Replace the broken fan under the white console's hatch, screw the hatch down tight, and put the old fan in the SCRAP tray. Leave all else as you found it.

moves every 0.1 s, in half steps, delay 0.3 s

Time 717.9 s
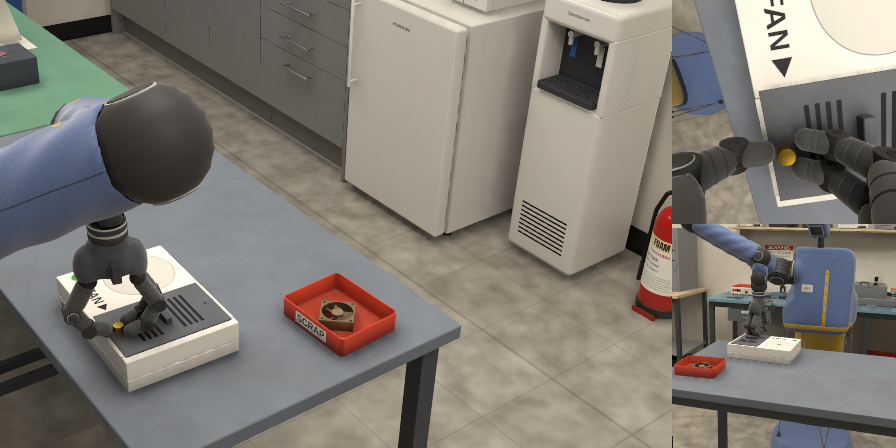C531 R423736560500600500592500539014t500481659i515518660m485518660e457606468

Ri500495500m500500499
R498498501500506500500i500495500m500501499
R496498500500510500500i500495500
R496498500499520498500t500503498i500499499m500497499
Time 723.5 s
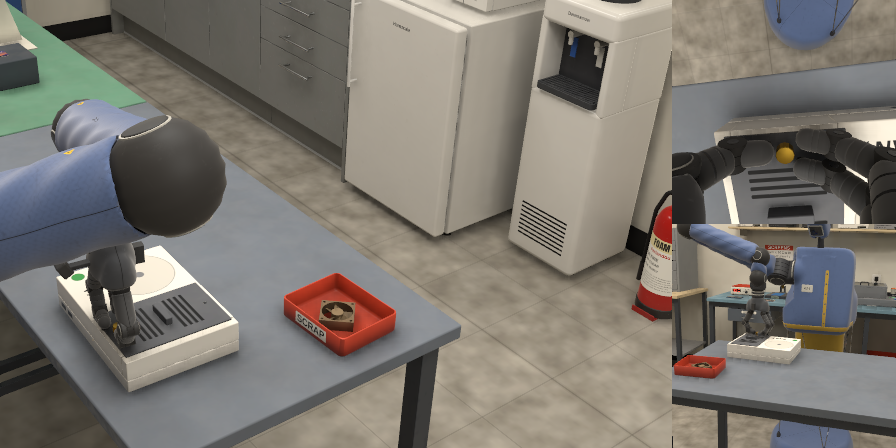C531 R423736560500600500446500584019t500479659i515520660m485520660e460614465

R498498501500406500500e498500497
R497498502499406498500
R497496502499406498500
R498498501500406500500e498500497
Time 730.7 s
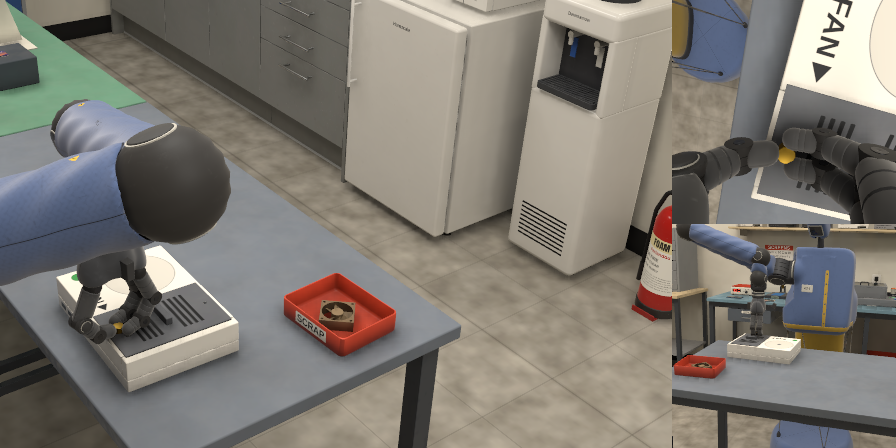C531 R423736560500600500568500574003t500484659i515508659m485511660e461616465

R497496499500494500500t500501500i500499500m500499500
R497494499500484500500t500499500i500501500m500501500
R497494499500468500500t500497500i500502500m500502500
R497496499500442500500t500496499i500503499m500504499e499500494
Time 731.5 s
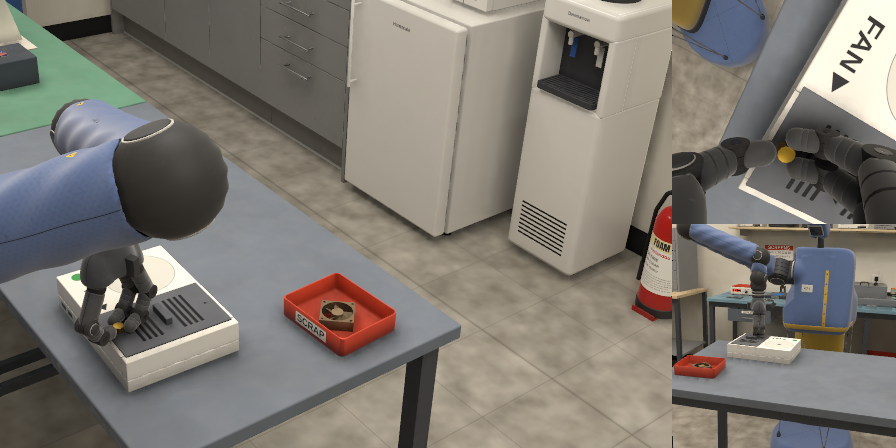C531 R423735560500600500539500592010t500480659i515512660m485514660e461615465

R498498501499404498500
R498498501499404498500e499498498
R498498501498406501500
R498498501498406501500e500500496
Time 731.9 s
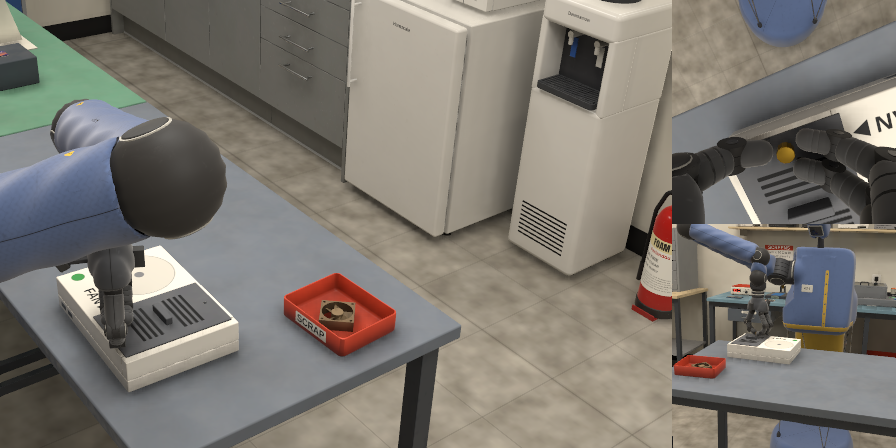C531 R423735560500600501470499595019t500478659i515520660m485520660e460614465

R498496501500404500500
R497496502500406500500e499498494
R497498502500406500500
R498498501500406500500e499498494
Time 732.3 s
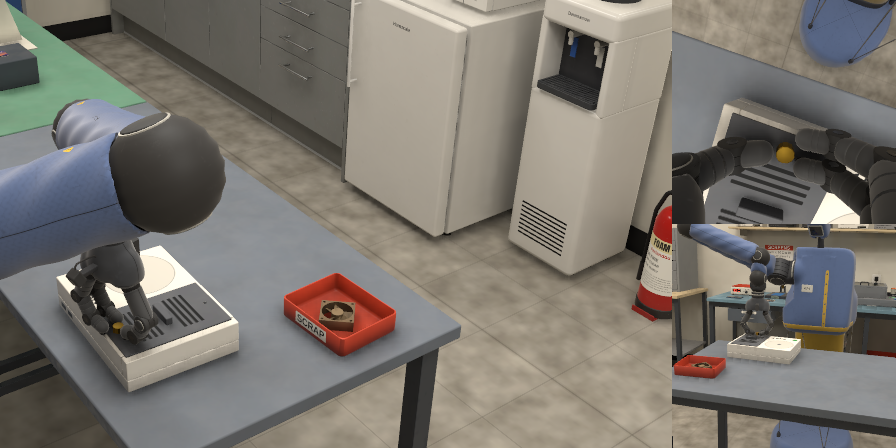C531 R423736560500600500415500553019t500478659i515520660m485520660e460613465

R498498501500406500500
R498496501500404500500
R497498502500406500500e499498498
R497498502500406500500
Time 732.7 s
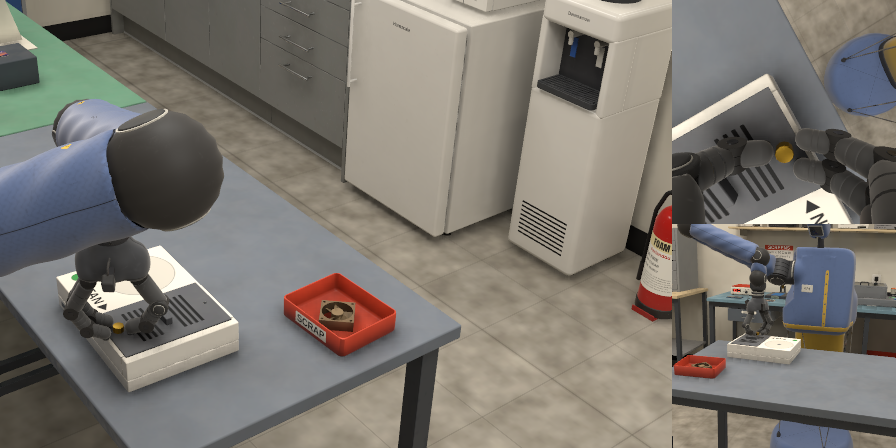C531 R424736560500600500401500485019t500478659i515520660m485520660e460612465

R496496500500406500500
R496498500500404500500e498500497
R496498500500404500500
R497496502500406500500e497498499
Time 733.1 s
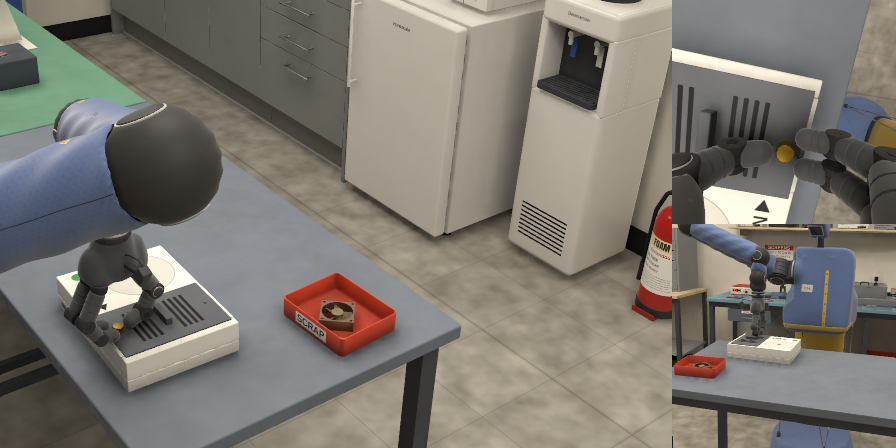C531 R423736560499600500435500424019t500478659i515520660m485520660e459611466

R497496502500406500500
R496498500500406500500e497496499
R496498500500404500500
R496496500500406500500
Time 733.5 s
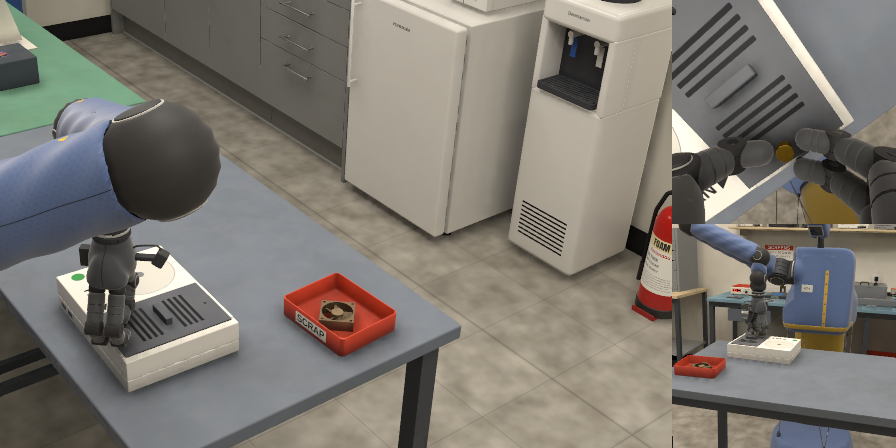C531 R423735561499600500500500400019t500478659i515520660m485520660e459610466

R496496500500406500500e498498497
R497498499500404500500
R497498499500406500500e498498497
R496498500500406500500
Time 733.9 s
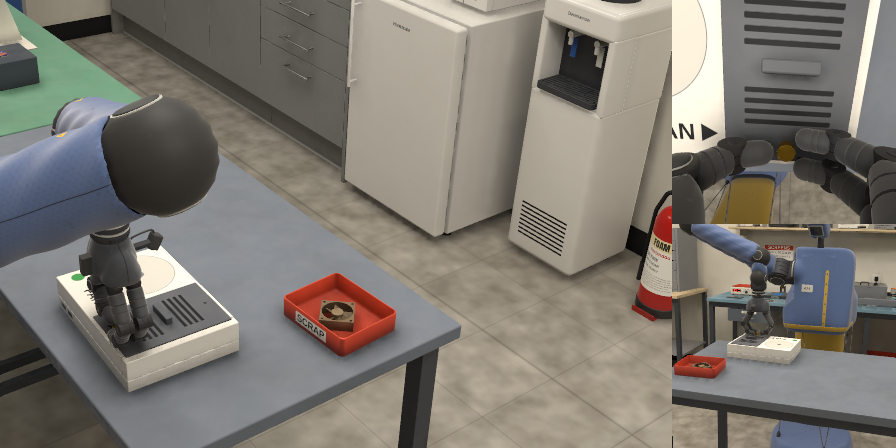C531 R423735560499600500565500424019t500478659i515520660m485520660e458609467

R496498500500406500500e499498498
R497498499500406500500
R497498499500408500500
R497498499500436500500e498500497
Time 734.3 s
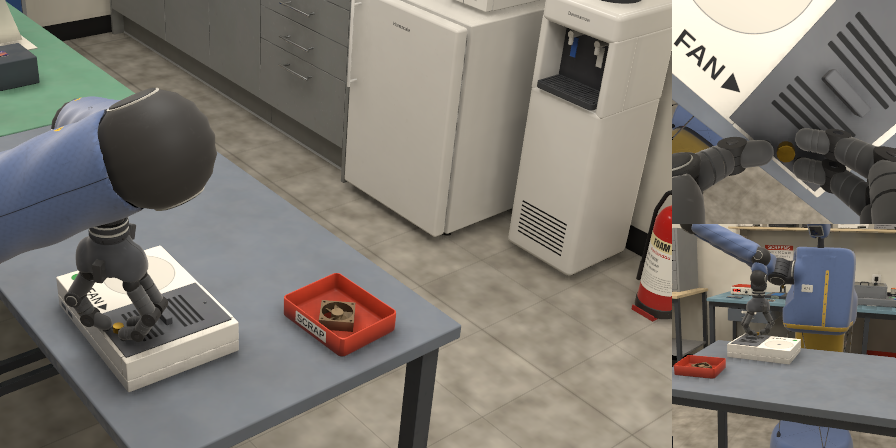C531 R423736560500600500599500485019t500478659i515520660m485520660e458607467

hold
hold
hold
R497498499t500504500i500497500m500498501
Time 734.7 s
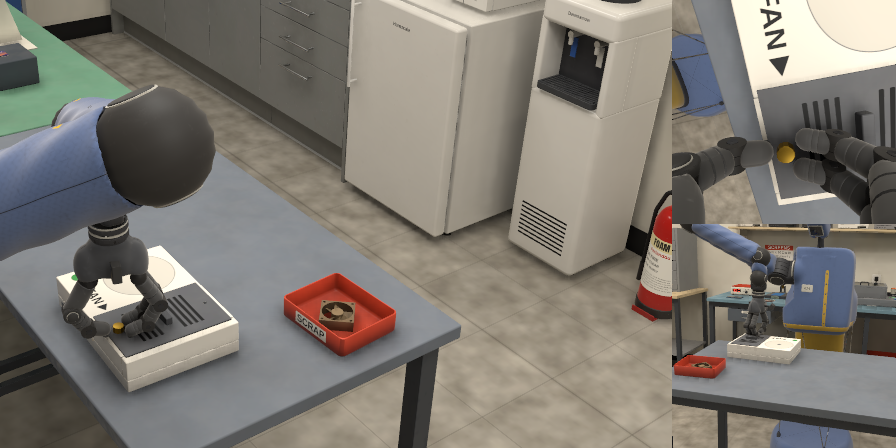C531 R423736560500600500592500539019t500478659i515520660m485520660e457607467

Rt500506500i500495500m500496501
Ri500495500m500495500
R498496501499502498500t500504500i500495500m500494500
Rt500498500i500495500m500494500
R498498501500502500500i500495500m500495500
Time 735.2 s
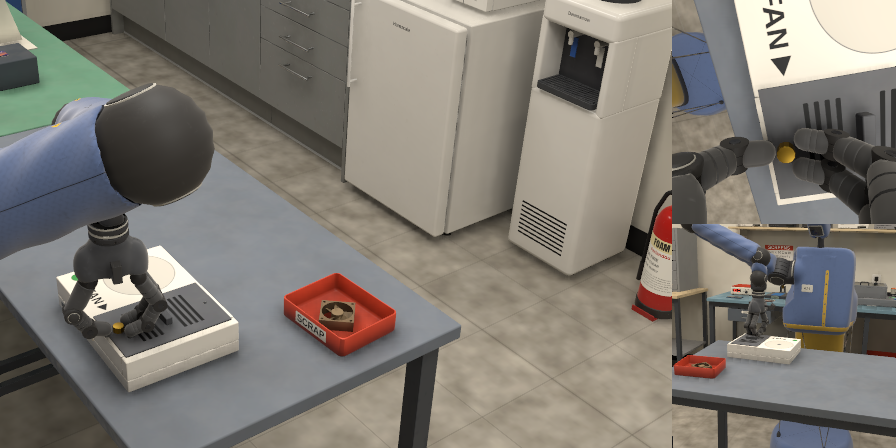C531 R423736560500600500592500539014t500482659i515518660m485519660e457606467

R498498501500506500500i500495500m500498500
R496498500500510500500t500501499i500499499m500499499
R496498500500520500500t500504498i500499499m500498499
R496498500500536500500t500506497i500497497m500496497
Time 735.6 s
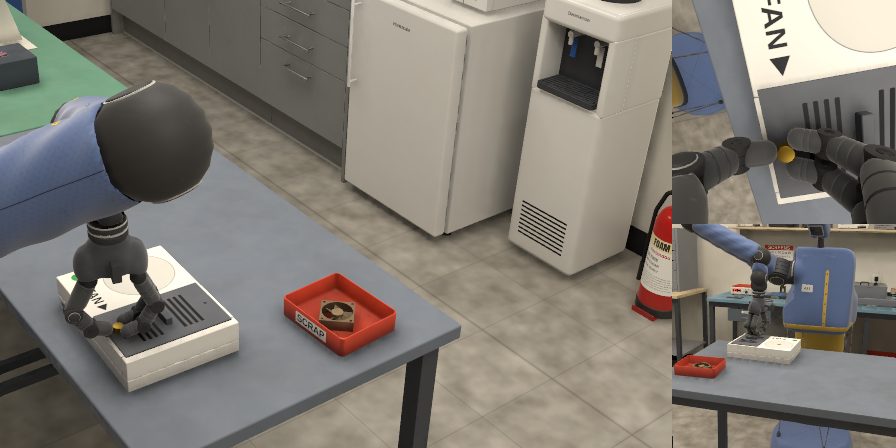C531 R423736560500600500593500538008t500481659i515512661m485512661e457606467

R496498500500562500500
R498498501500584500500t500505498i500496498m500495498e502508496
R498496501499596498500t500505498i500496498m500495498
R497496502499598498500t500506497i500495498e504508495
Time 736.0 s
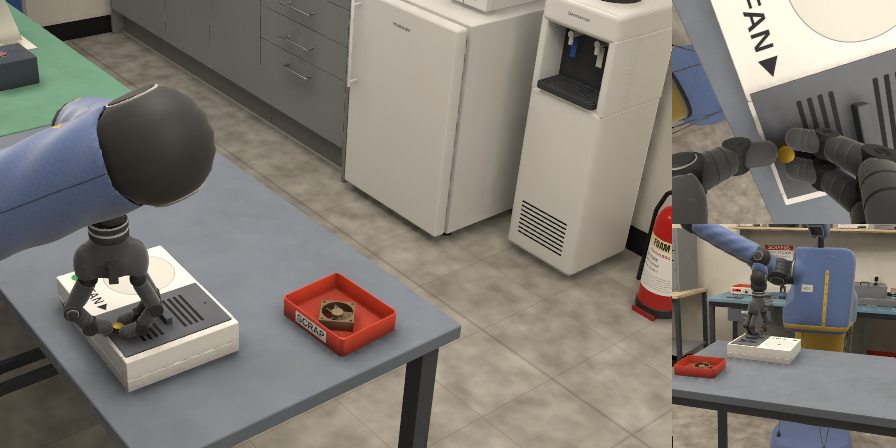C531 R423736560500600500598500522006t500483658i515511660m485512660e458607467

R498498501502598499500
R498496501502598499500t500507496i500494497m500494497e503510489
R497496499500598500500t500507497
R497496499500600500500e501510495
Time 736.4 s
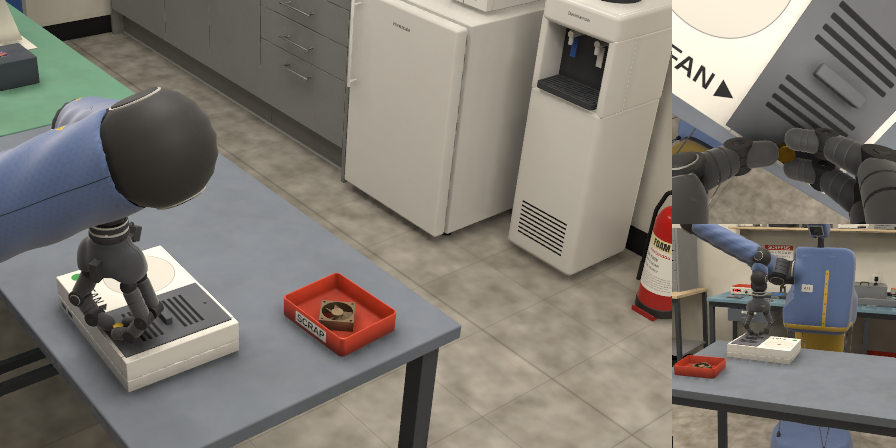C531 R423736560500600499590500457004t500484658i515510660m485511660e458608468

R499496498499598498500
R499496498499598498500e504508491
R497498499502596499500
R497498499502596499500e503510489
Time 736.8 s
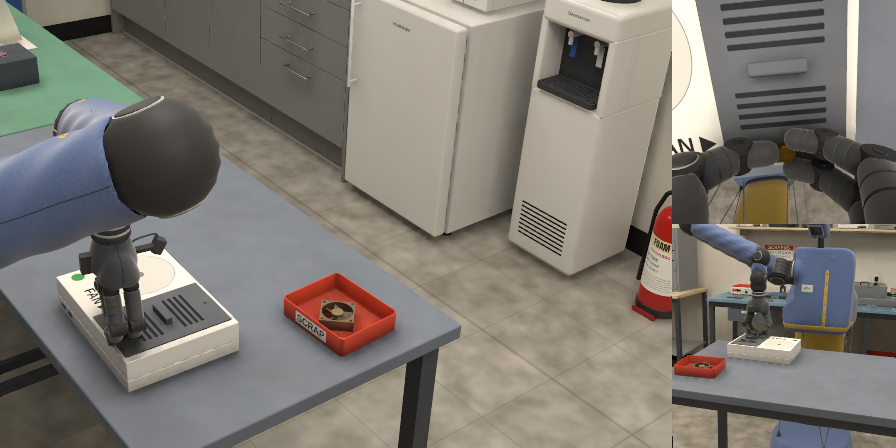C531 R423736561499600500537500407003t500484658i515509659m485510659e459609467

R496496498500596500500
R496496498499594498500e503508494
R496498498499594498500
R496496498500592500500e501508490
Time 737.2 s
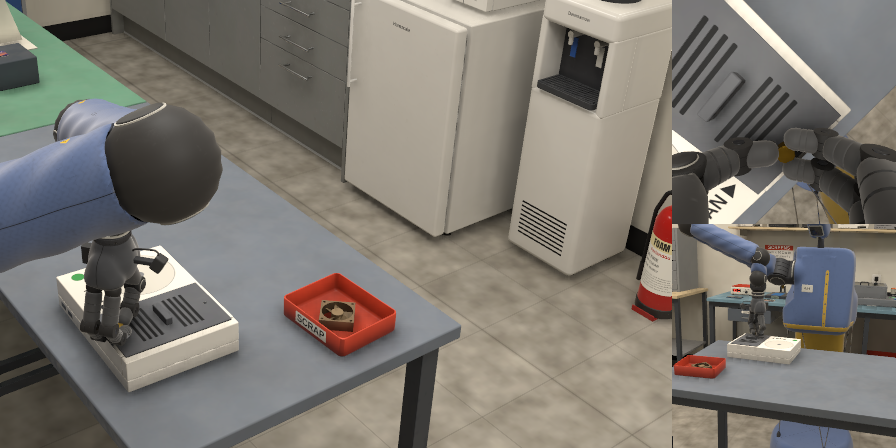C531 R424736561499600500466500406003t500484658i515509659m485510659e459611466

R496496498502594499500
R496496498502596499500e500508493
R496498498500594500500
R495498499500594500500
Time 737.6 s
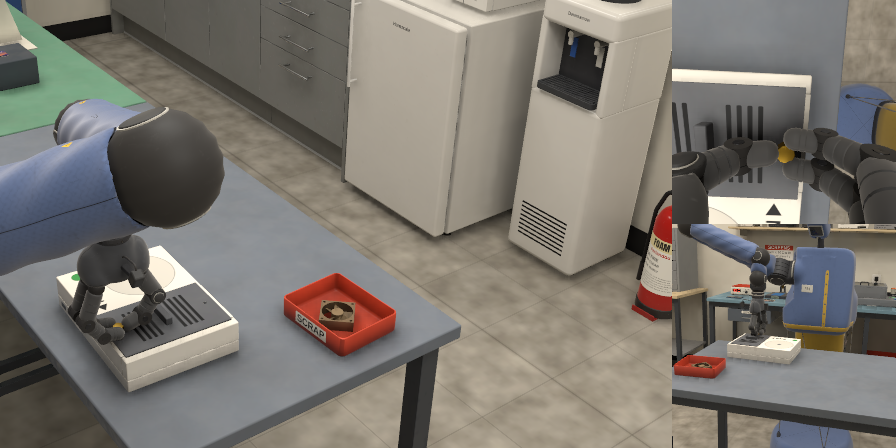C531 R424736560499600500414500450003t500484659i515509659m485510659e460612465

R495496499500594500500e501508495
R495496499499594498500
R495496499499594498500e502504496
R495496499502592499500
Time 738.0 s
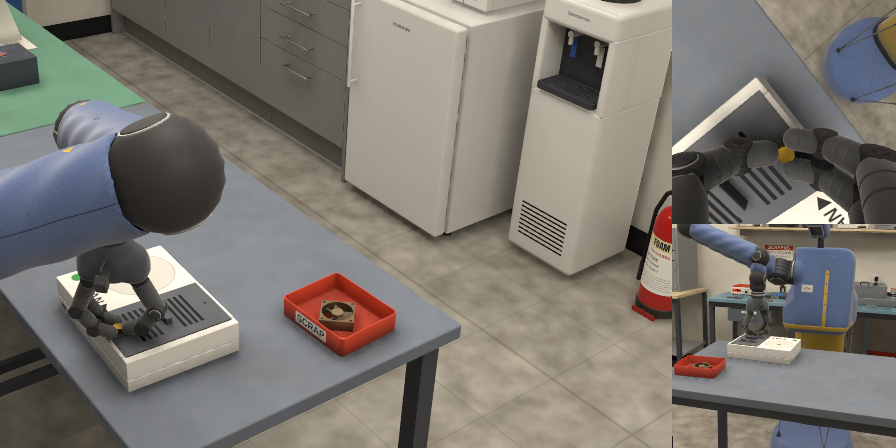C531 R424736560500600501402500518003t500484659i515509659m485510660e460613465

R495496499502594499500t500508495i500496498m500495498e502508492
R495496499500594500500
R494496501500594500500e502506499
R494498501499594498500
